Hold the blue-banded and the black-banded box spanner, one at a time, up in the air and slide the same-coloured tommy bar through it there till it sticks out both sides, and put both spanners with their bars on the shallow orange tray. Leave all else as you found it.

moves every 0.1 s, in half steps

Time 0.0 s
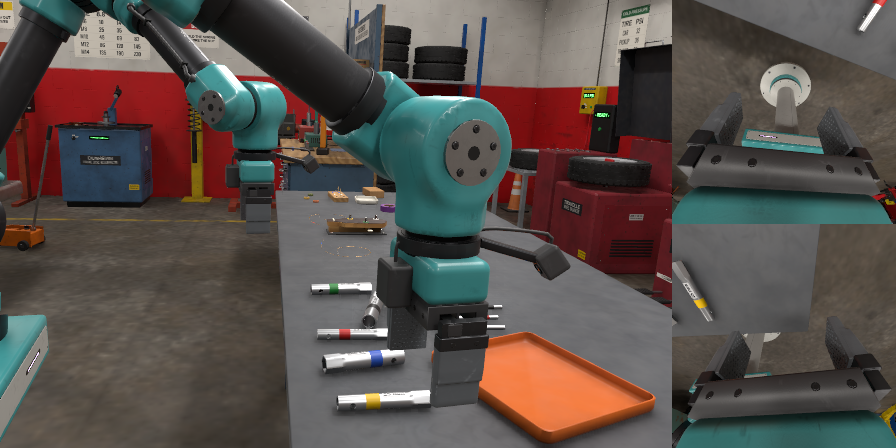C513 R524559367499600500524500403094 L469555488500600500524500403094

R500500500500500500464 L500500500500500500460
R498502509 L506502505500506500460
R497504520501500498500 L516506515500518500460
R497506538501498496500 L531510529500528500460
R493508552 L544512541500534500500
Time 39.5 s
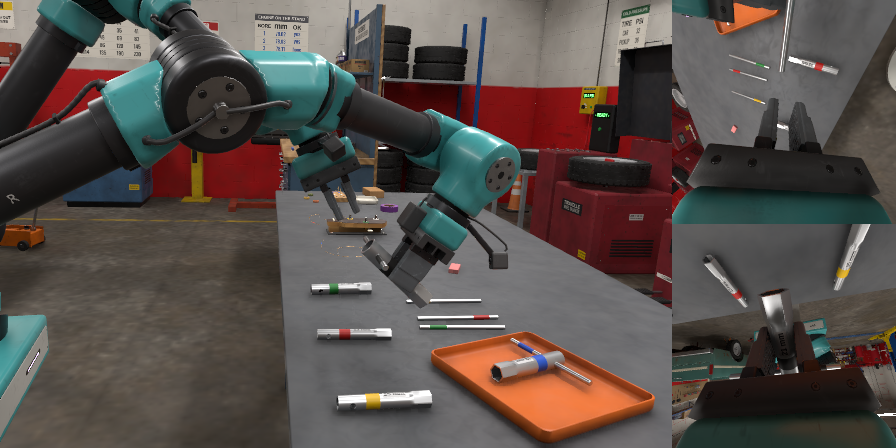C513 R528563441448585494512500401026 L508544472543590492410543494017

R587526461506486469500 L488484556
R589528459504486468500 L490486550
R586526460506486469500 L489486547
R583526457509486469500 L488488546
R575526457509486469500 L488488546
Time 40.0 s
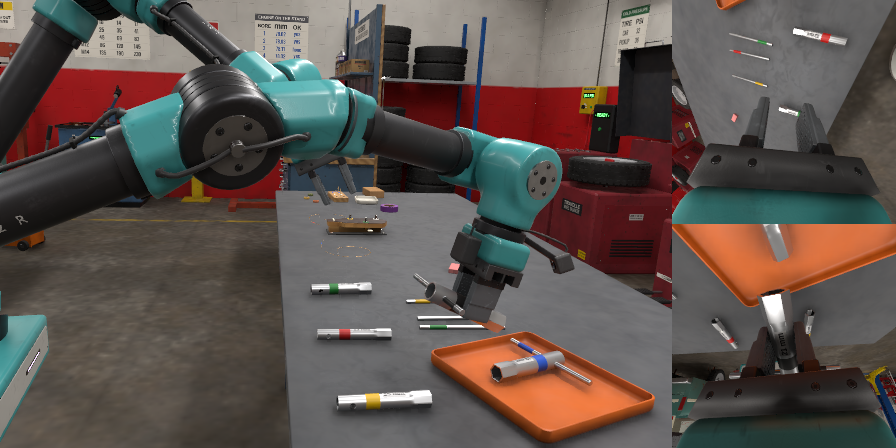C513 R551570430475597494525501403026 L505540486543590492410543494040

R573528457509486469500 L489486544
R568532463509486469500 L492490534
R567536468510486470500 L495494524
R564538481512486471500 L497496510
R557540491512486471500
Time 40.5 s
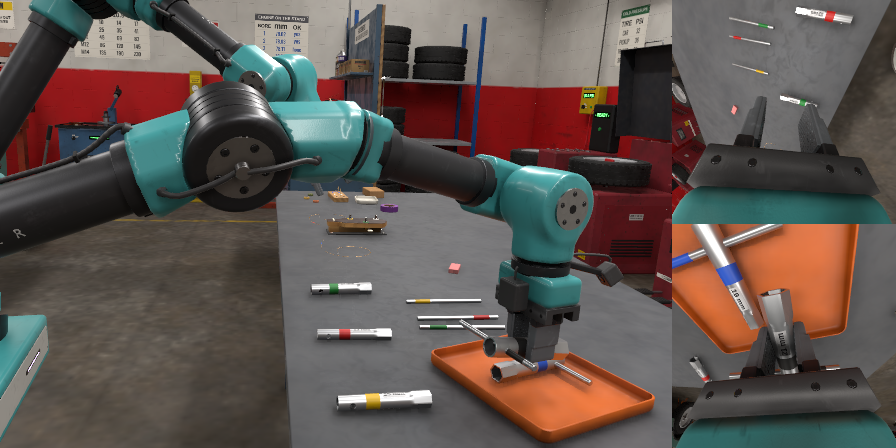C513 R569580421502600502538501407026 L504538494543590492410543494042

R538532499511488476500 L500500500
R522524501508492483500
R509510502
R502502501
R500498500501500498500
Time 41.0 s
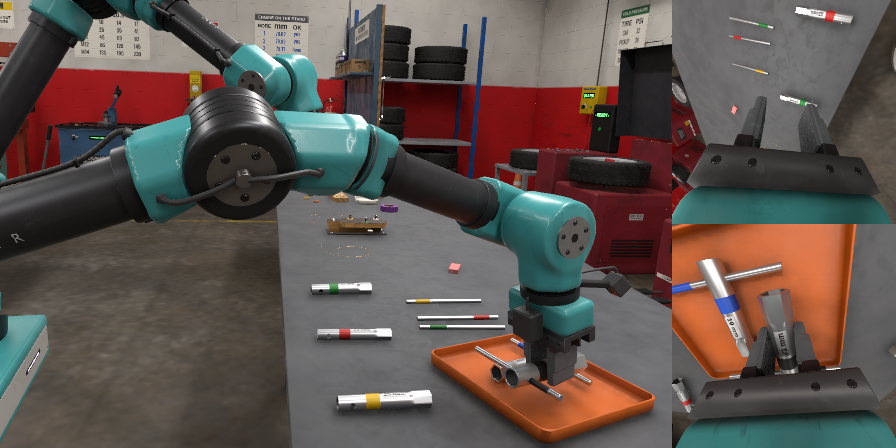C513 R575586421515599508544501410026 L504538494543590492410543494042

hold
R500498500
R499502502
R499510502
R500520500
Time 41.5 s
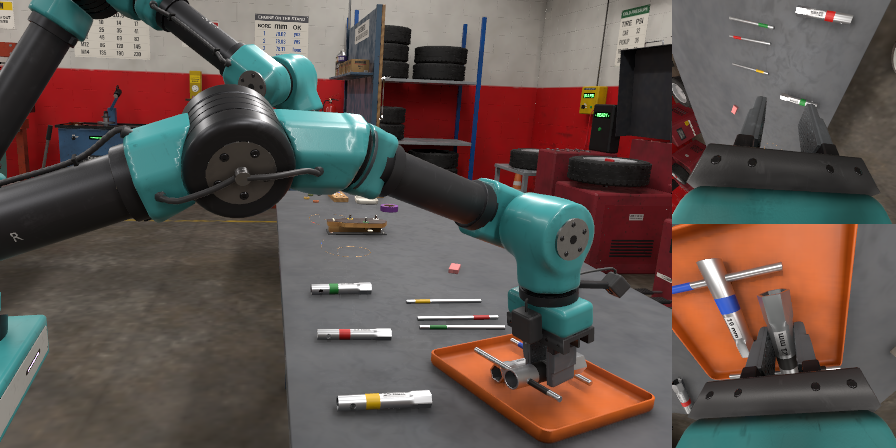C513 R575586421516598508544501410026 L503538494543590492410543494042

R500524500
R500522500
R500518500
R500514500
R500510500
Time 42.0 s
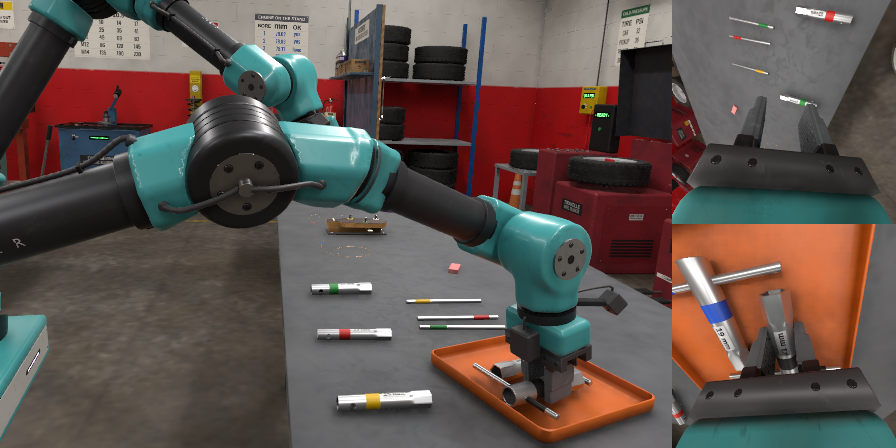C513 R575592421516598508544501410026 L504538494543590492410543494042

R498508499500500500510
R498504499
hold
hold
hold
hold
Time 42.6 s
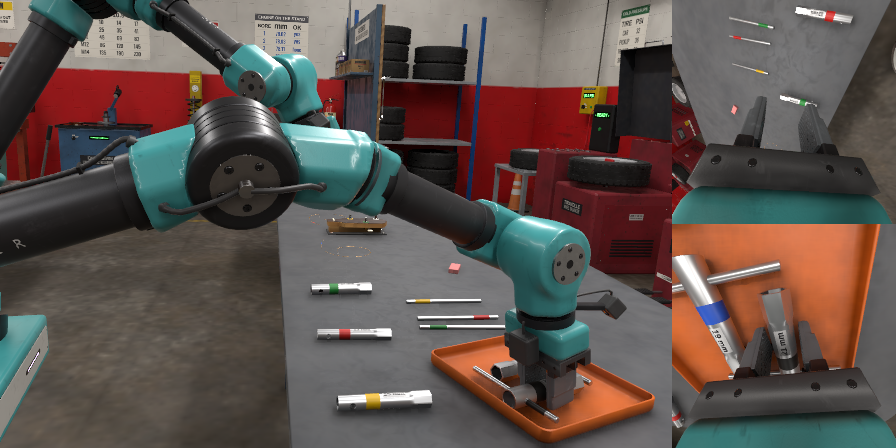C513 R575593421516598508544501410036 L504538494543590492410543494042

R500476500
R497448500
R487420498
R472408494500500500535
R454412491
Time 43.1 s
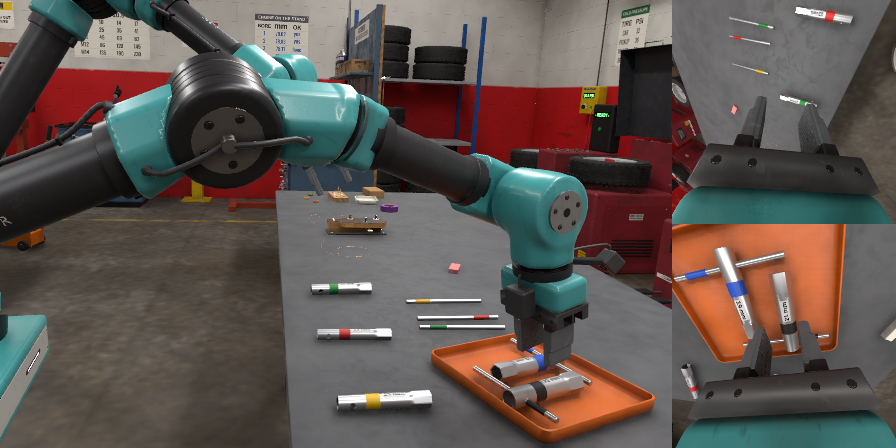C513 R571576420516598508544501410040 L504538494543590492410543494042

R441426488
R446450489
R460472493
R478490496
hold
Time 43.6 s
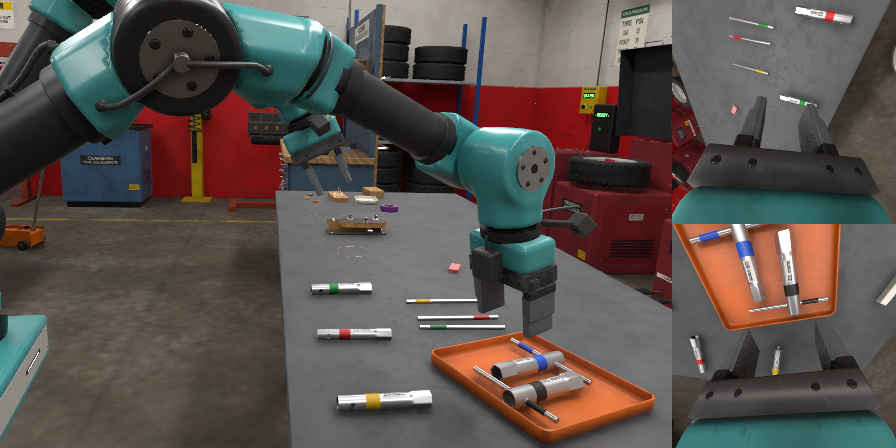C513 R560566418516598508544501410071 L503538494543590492410543494042

R500500500
hold
hold
hold
hold
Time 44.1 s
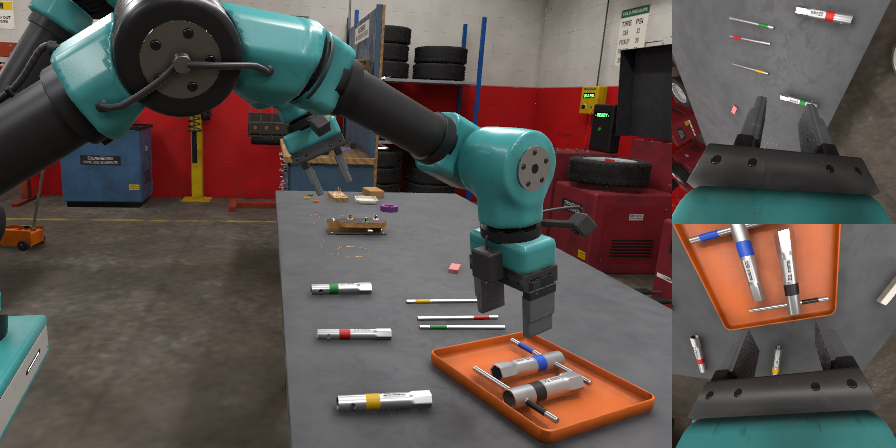C513 R560566418516598508544501410071 L503538494543590492410543494042

hold
hold
hold
hold
hold
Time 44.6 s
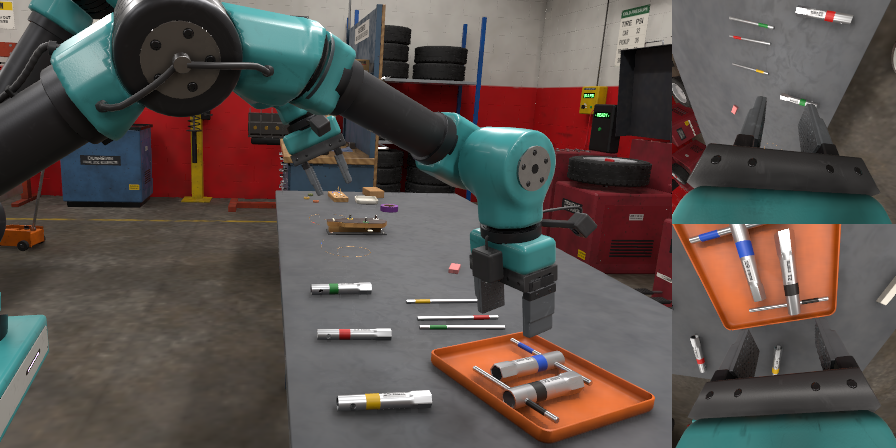C513 R560566418516598508544501410071 L503538494543590492410543494042

done
